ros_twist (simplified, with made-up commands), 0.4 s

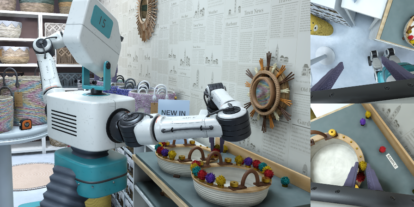R 461 -270 911, 36 18 -92, 45 -89 0, 25. L 326 296 1156, 0 0 -100, 0 -100 0, 128. Base. Camera -646 -1027 1274, 70 70 -14, 71 -70 2

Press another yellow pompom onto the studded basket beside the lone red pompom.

right_twist: {linear: {x: 0.001, y: 0.001, z: -0.025}, angular: {x: 0.00, y: 0.00, z: 0.00}}
right_gripper: {position: 0.000}
left_twist: {linear: {x: 0.000, y: 0.000, z: 0.000}, angular: {x: 0.00, y: 0.00, z: 0.00}}
left_gripper: {position: 0.128}
cmd_vel: {linear: {x: 0.000, y: 0.000}, angular: {z: 0.000}}
